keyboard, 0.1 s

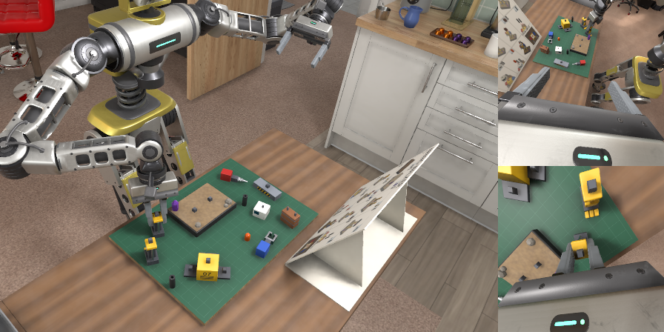R -156 803 716, 8 98 -19, -93 0 -37, 23. L 197 524 1151, -46 59 -66, -82 0 57, 110. Base. Camera 1666, 6 64 76, 99 -10 0

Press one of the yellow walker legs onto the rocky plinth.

R> r5 x23
